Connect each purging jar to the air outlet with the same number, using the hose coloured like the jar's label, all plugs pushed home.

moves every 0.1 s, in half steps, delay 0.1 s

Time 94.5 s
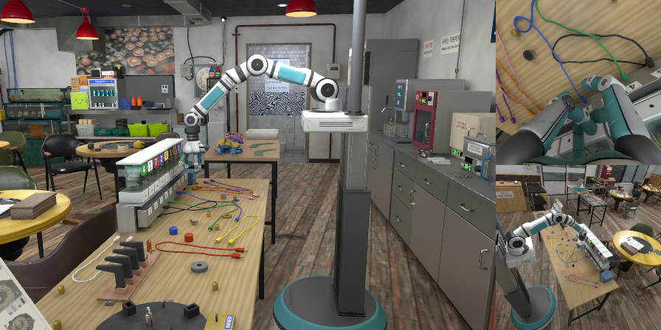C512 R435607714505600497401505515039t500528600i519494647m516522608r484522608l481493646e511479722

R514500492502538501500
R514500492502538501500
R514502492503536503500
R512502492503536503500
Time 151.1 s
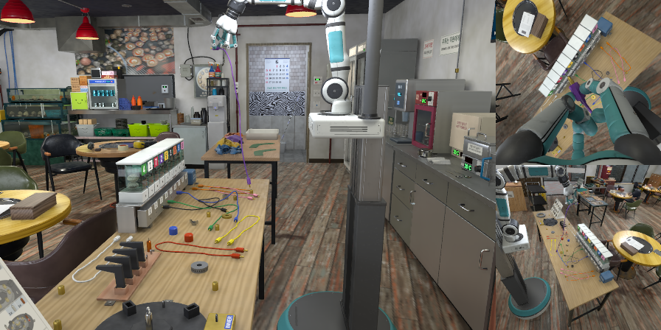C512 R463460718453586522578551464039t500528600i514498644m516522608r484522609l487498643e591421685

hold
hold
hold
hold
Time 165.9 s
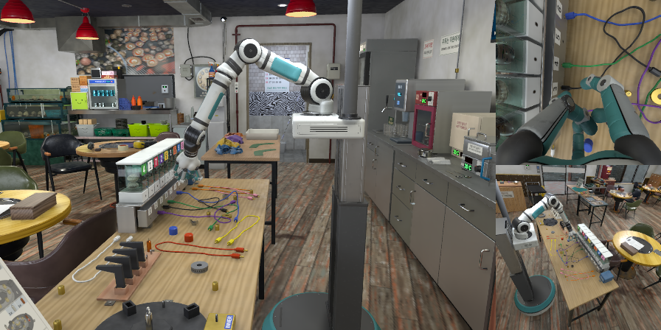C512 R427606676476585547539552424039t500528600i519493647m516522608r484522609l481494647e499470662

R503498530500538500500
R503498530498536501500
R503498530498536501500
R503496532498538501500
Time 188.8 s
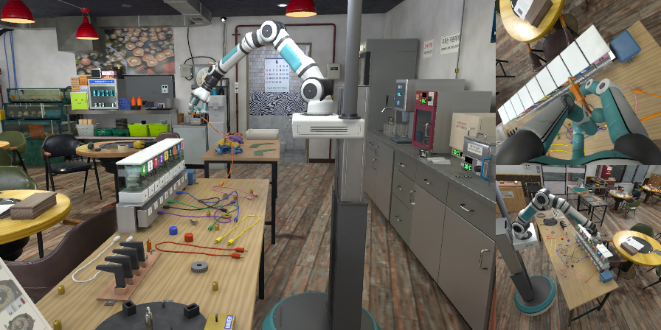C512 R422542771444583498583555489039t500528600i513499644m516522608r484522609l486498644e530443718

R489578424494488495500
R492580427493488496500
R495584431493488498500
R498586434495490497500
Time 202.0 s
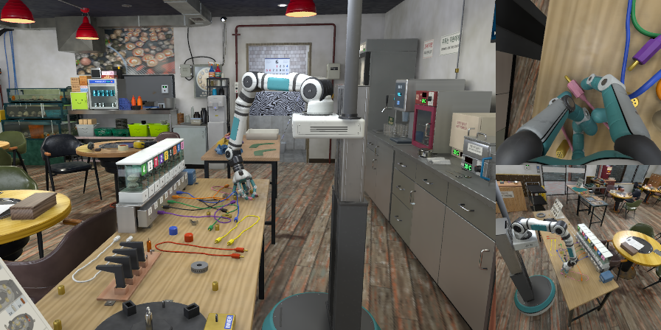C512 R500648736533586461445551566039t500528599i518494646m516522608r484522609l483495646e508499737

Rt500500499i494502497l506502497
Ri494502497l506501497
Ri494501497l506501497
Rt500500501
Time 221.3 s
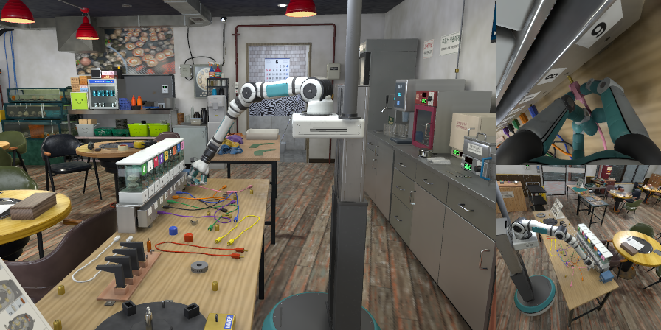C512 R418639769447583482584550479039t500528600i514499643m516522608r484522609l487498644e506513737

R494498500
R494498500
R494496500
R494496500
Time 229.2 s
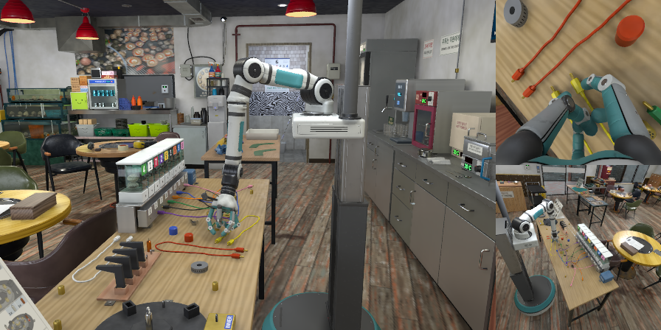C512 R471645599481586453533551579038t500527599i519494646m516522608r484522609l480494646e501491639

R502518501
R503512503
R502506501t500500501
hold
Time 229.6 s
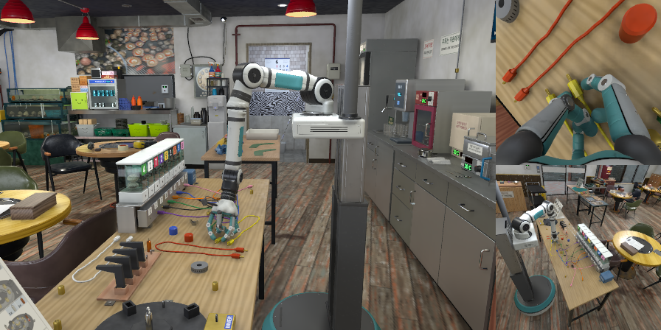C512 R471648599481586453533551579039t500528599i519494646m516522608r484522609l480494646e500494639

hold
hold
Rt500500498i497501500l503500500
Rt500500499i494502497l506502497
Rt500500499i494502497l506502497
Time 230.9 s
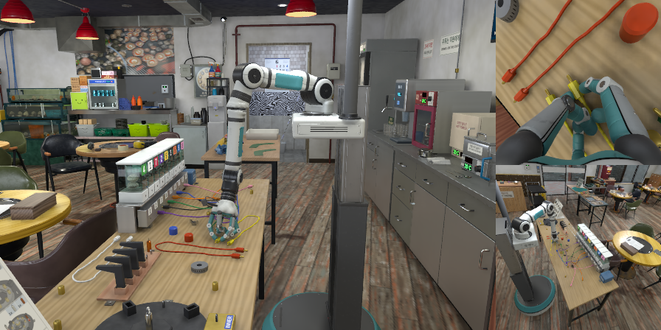C512 R471648599481586453533551579039t500528600i514496644m516522608r484522609l486496644e500494639

R502508501
hold
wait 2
Ri485505492l514504493
Ri485505491l515505491
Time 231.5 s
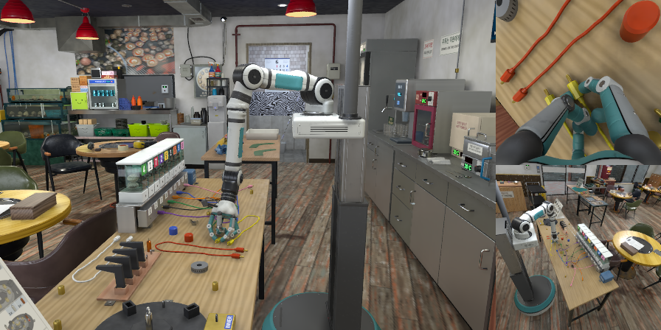C512 R471649599480586452533551579039t500528600i513496643m516522608r484522609l486496643e500495639

hold
Rl515504491
R503504503
Ri486503492l515503492
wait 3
R503492503
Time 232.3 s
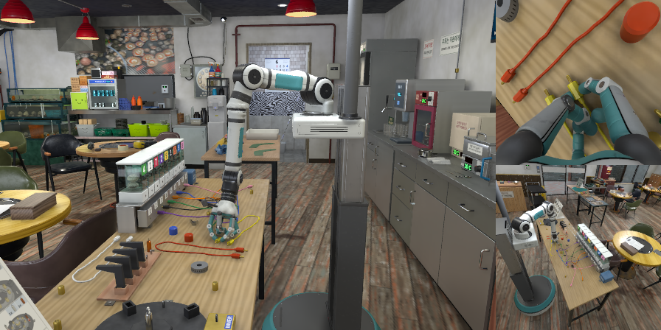C512 R471649599480586452533552579039t500528600i513497643m516522608r484522609l486497643e500495639

R503482503
R502482501
R502490501
hold
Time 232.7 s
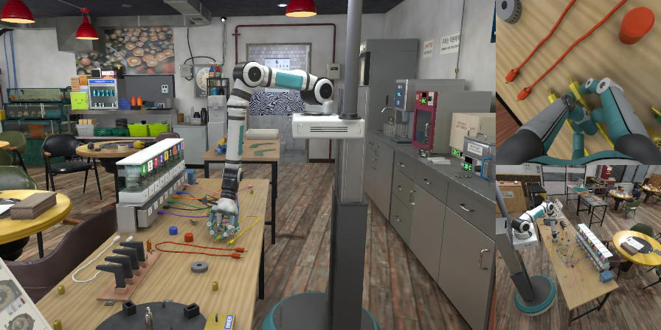C512 R471646599481586453533551579039t500528600i513498644m516522608r484522609l487498644e501492639

hold
R502460508
R506424513
R510408522
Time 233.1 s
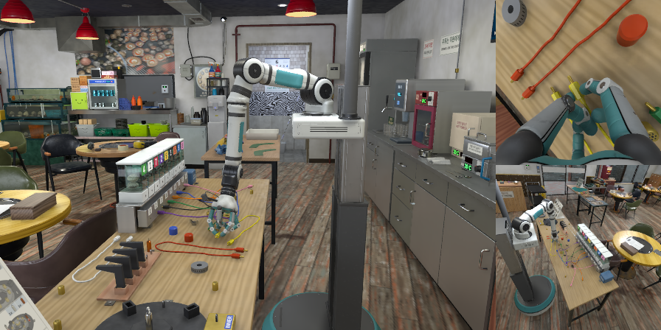C512 R471641600480586453533551579039t500528600i513498644m516522608r484522609l487498644e501489639

R517410530
R522408541500502500500
R527406551500504500500
R529404552500506500500
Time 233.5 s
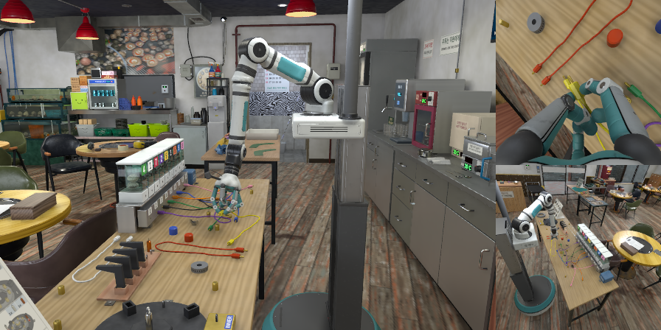C512 R476618609479586453534551579039t500528600i513498644m516522608r484522609l487498644e508464648

R528404548499508498500
R526400538499508498500
R521396531500506500500
R518392520500506500500
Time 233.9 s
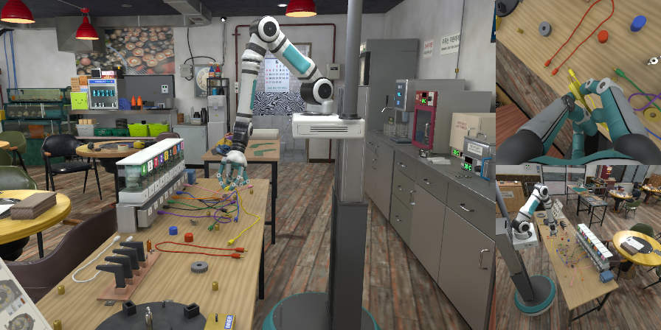C512 R480599617477586454538551577039t500528600i513498644m516522608r484522609l487498644e517449656

R515390510500508500500
R511392503500506500500
R508400498500506500500
R506410492500506500500
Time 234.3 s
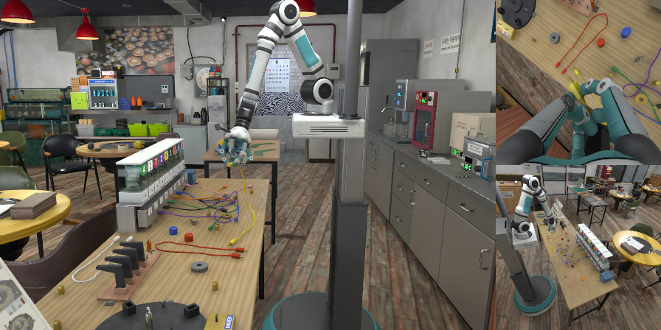C512 R483573618474586455542552575039t500528600i513498644m516522608r484522609l487498644e543429667

R505418490499506498500
R501424489
R501426487500504500500
R501426483500506500500
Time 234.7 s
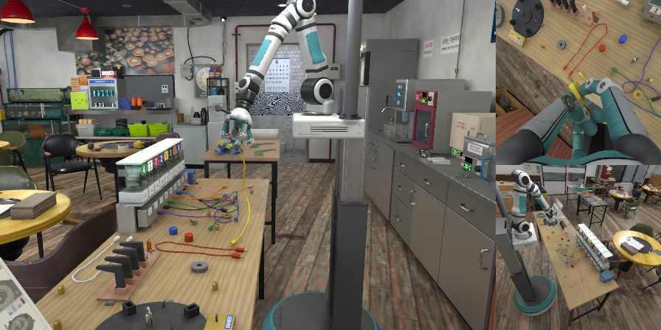C512 R484558616473586456545552573039t500528600i513498644m516522608r484522609l487498644e555424672

R500420479
R497412474
R495402468
R493400462499496498500
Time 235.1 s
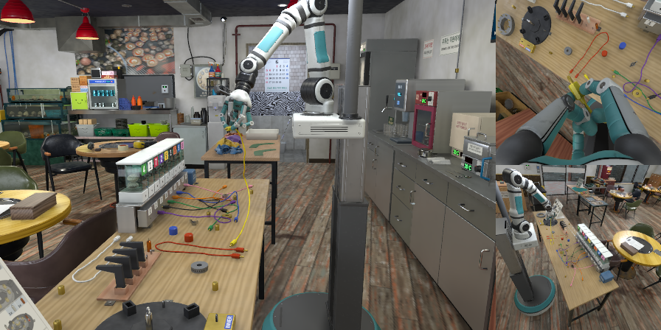C512 R483539610472586457546552572039t500528600i513498644m516522608r484522609l487498644e567422677

R490400459499494498500
R489402453500492500500
R486402450500492500500
R485404448500492500500
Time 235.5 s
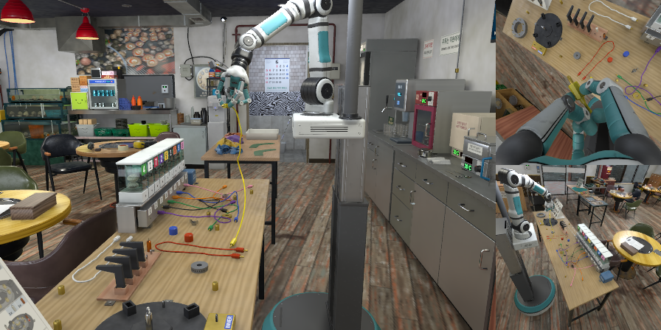C512 R481517600474586456543551574039t500528600i513498644m516522608r484522609l487498644e573421680

R483404449500494500500
R480402454500494500500
R477398463
R474396476
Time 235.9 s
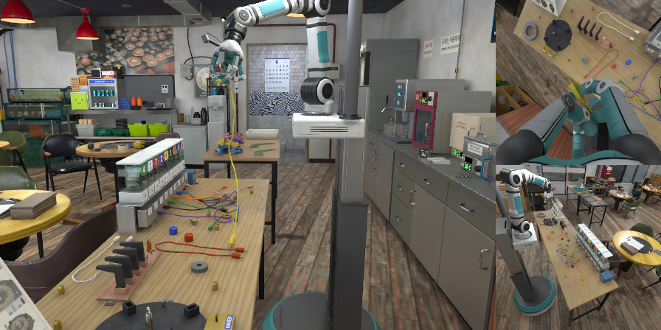C512 R475493588476586455539551577039t500528600i513498644m516522608r484522609l487498644e570421677

R471396492498502501500
R467398514498506501500
R462404536498510501500
R463416559500512500500
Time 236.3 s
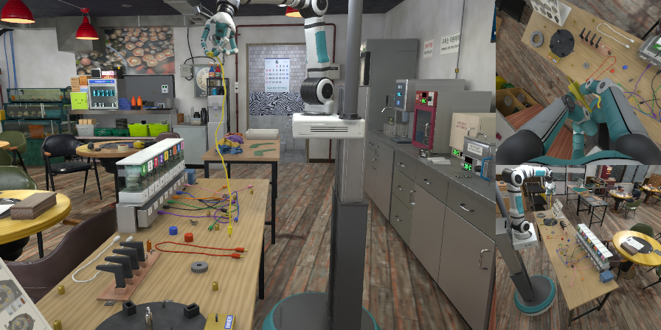C512 R469474588475586455542551575039t500528600i513498644m516522608r484522609l487498644e568422676

R466432576500514500500
R470448590500518500500
R475460601500520500500
R478472606500520500500
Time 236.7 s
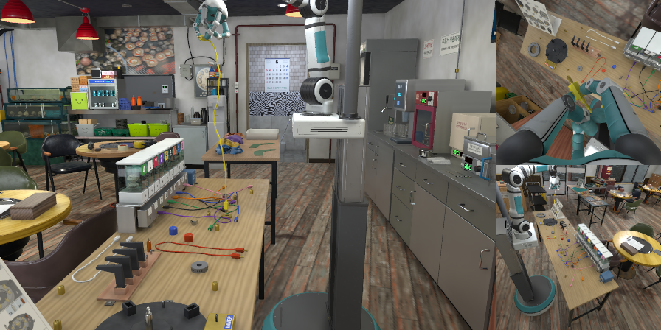C512 R460459609469586459552551568039t500528600i513498644m516522608r484522609l487498644e570421679

R481478607500522500500
R483484609500522500500
R484486611502522501500
R486490610502522499500
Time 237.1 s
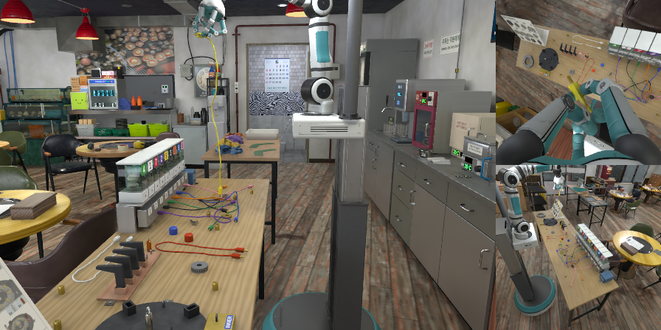C512 R456456629464586463561552560039t500528600i513498644m516522608r484522609l487498644e574421681

R486492610502522499500
R486494612502516499500
R488496612500510500500
R488498612500508500500
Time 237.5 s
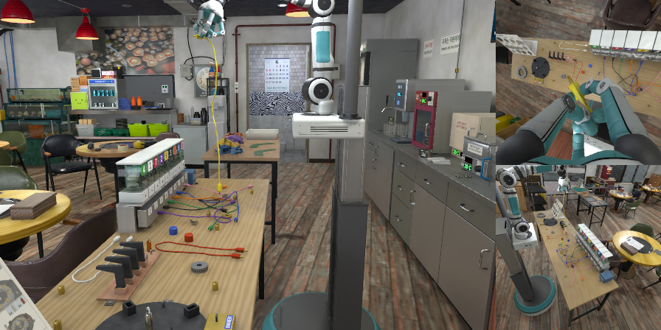C512 R452455657459586469569551551039t500528600i513498644m516522608r484522609l487498644e577421682

R489498613502508501500
R489498613501508504500
R490500611502508506500
R490502611502508508500
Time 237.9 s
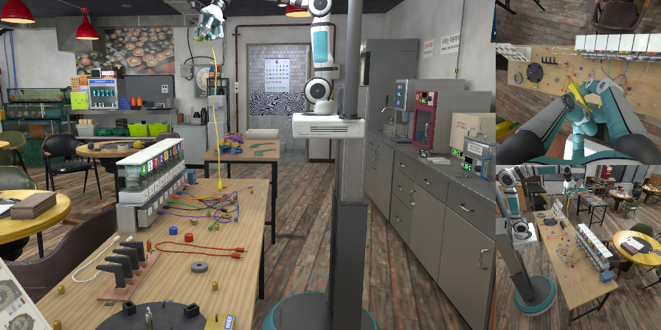C512 R450454678456585471571553547039t500528600i513498644m516522608r484522609l487498644e576421682

R490502611503508510500
R491504613503508510500
R493504612503508510500
R492504610505508509500
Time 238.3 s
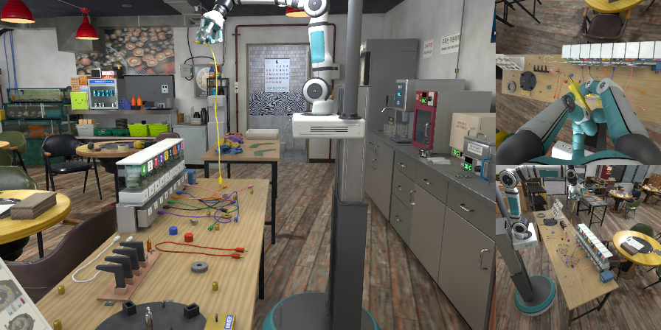C512 R447456706448582475569557544039t500528600i513499644m516522608r484522609l487498644e572421684

R492504610505508509500
R492506610505508509500
R492506610505508509500
R492506610507508509500
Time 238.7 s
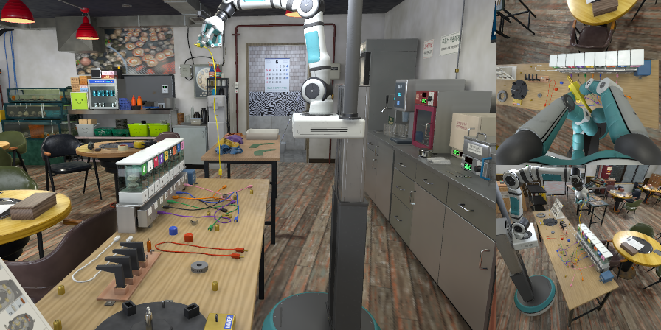C512 R444457730441579480568561542039t500528600i513499644m516522608r484522609l487498644e566422689

R492508610507508509500
R492510609507508510500
R492510609507508510500
R494510608510508512500
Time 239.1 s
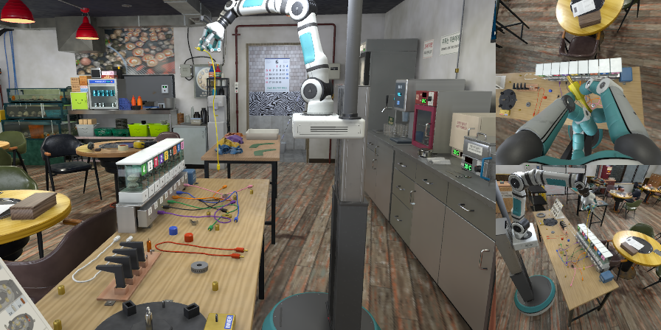C512 R442459754435575487566563541039t500528600i513499644m516522608r484522609l487498644e559424697

R492512609512510513500
R493514606513510517500
R493516606517508522500
R493518606519508524500
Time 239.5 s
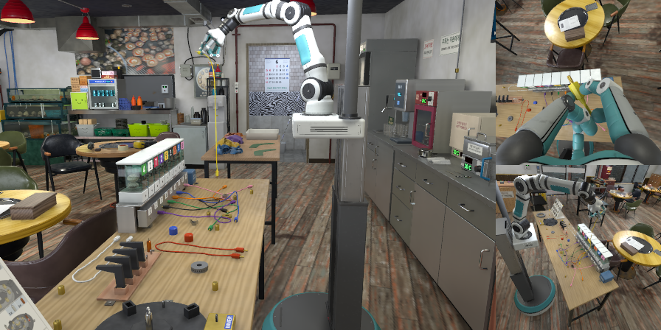C512 R439462779426567499560567544039t500528600i513499644m516522608r484522609l487498644e555427705

R492520604516510520500
R492524604509510508500
R490528603501508498500
R489538601496508493500
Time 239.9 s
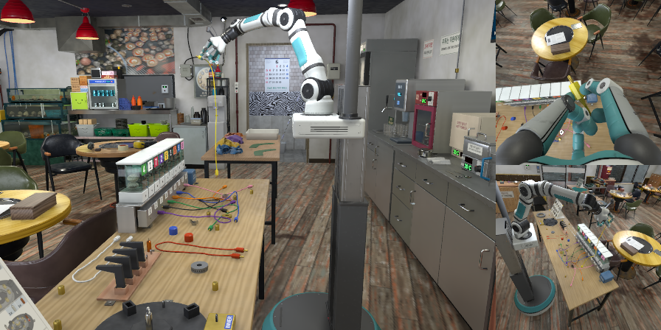C512 R436468802422562508558568545039t500528600i513499643m516522608r484522609l487498644e548433718

R490548595493508490500
R492564581490508488500
R494578566491508490500
R499590548494508493500
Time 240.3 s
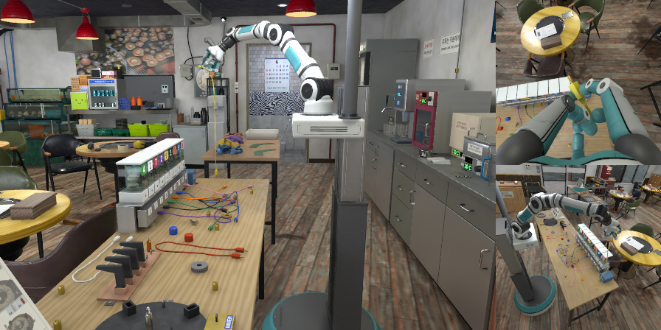C512 R434483822428569507566566536039t500528600i513499643m516522608r484522609l487498644e539448734

R504598530497508497500
R508602514498508501500
R510606505498508501500
R512608499498508501500
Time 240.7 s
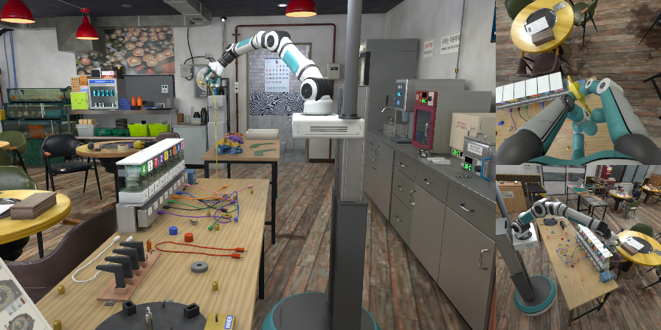C512 R435503827429570509568566531039t500528600i513499643m516522608r484522609l487498644e538452737

R512600492498506501500
R510560491500504500500
hold
hold
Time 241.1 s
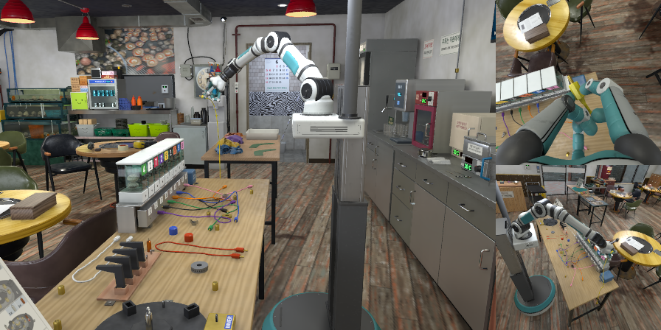C512 R436520826429569511569566528039t500528600i513499643m516522608r484522609l487498644e538452738

hold
hold
hold
R503496495
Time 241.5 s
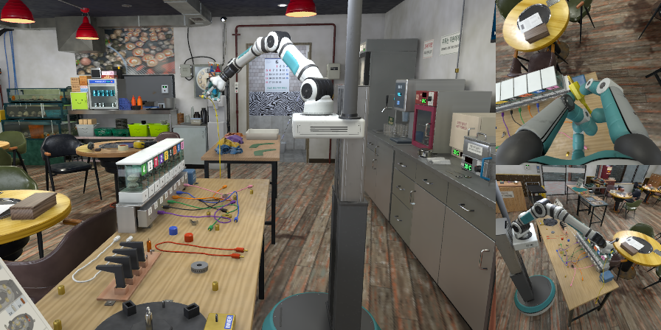C512 R436520826429570511569566528039t500528600i513499643m516522608r484522609l487498644e538452737

hold
R503496495
hold
hold
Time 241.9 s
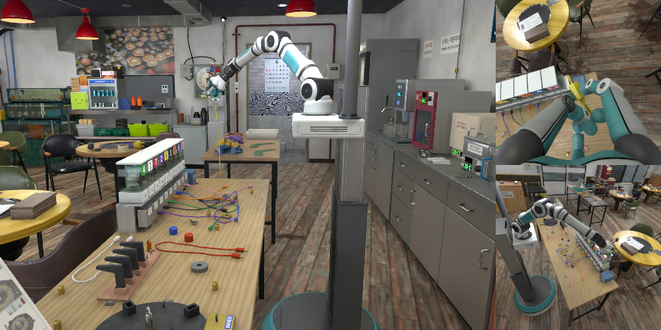C512 R436520826429570511569566528039t500528600i513499643m516522608r484522609l487498644e538452737

hold
R507542490491502492500
R513588482483506484500
R512608478477508479500
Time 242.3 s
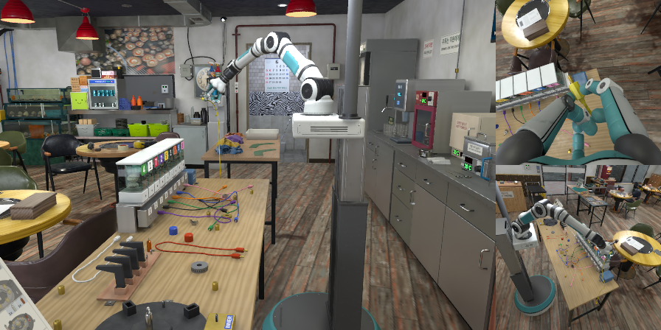C512 R438530824433574508574564522039t500528600i513499643m516522608r484522609l487498644e536455739

R512606476477506479500
R511604474479506479500
R510602470482508480500
R508602469488508487500
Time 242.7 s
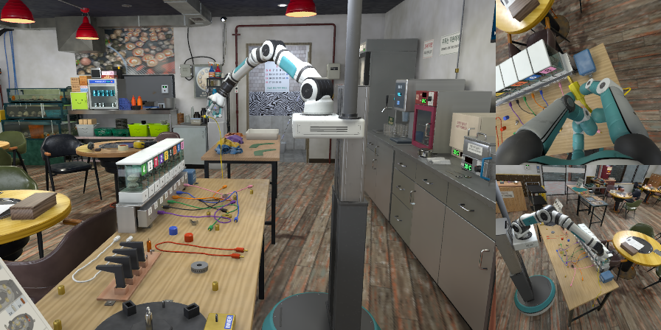C512 R440551819445583499583555510039t500528600i513499644m516522608r484522609l487498644e532462742

R505602467493508491500
R500602465497508497500
R498602463500506500500
R497602461500506500500
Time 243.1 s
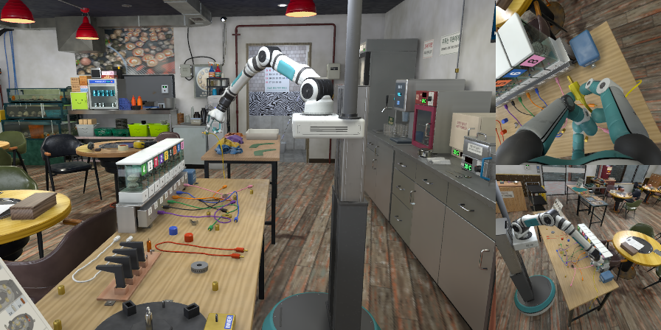C512 R440577812449586498586551502039t500528600i513499644m516522608r484522609l487498644e527470744

R494600458500508500500
R487598456500508500500
R485598454500508500500
R482598453502508499500
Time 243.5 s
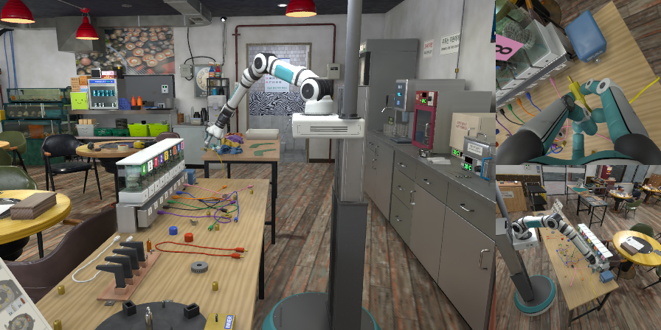C512 R437597804449586500586551498039t500528600i513499644m516522608r484522609l487499644e522477744

R480596454502508499500
R474594453
R471594456500504500500
R468592459
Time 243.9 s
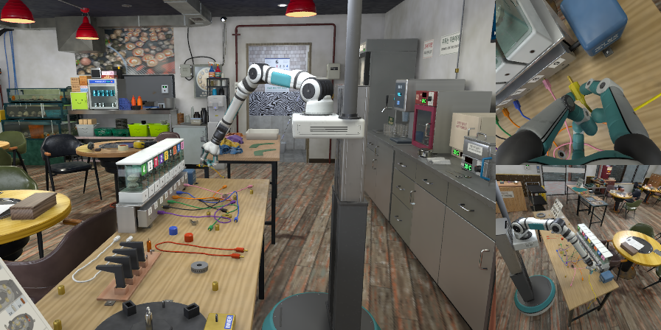C512 R432619794450586503586550494039t500528600i513499644m516522608r484522609l487499644e515489743

R463586465
R457570475
R458552485
R475528493
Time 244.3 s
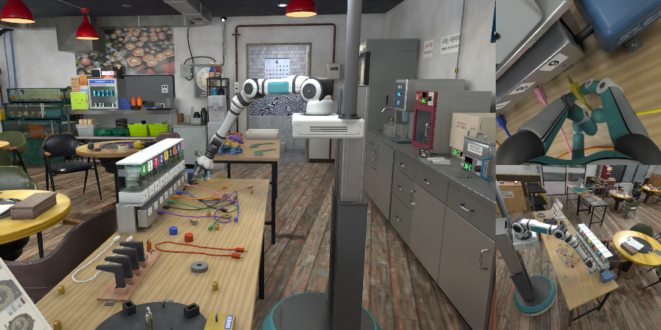C512 R423637788450586503586550493039t500528600i513498644m516522608r484522609l487499644e509507740

hold
hold
hold
hold
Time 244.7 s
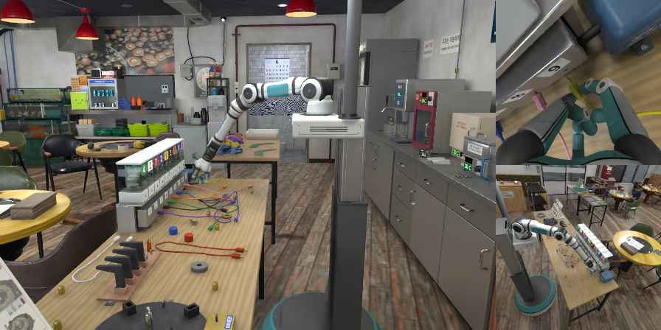C512 R421640787450586503586550493039t500528600i513498644m516522608r484522609l487500643e508513739

hold
hold
R498496501501508502500
R496496499501516502500
R495496497501520502500
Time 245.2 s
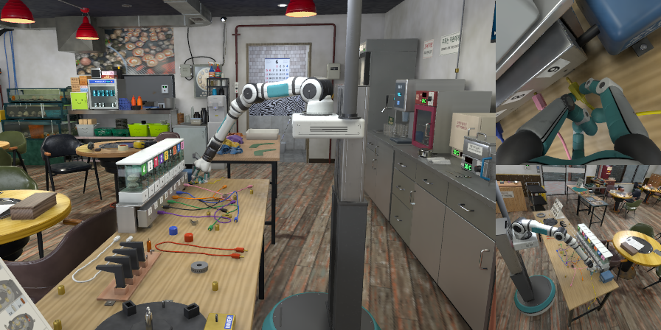C512 R421640788449586505586551491039t500528600i513498644m516522608r484522609l487500643e508513739

R498496499501520502500
R496496499
R493496498
R493496498
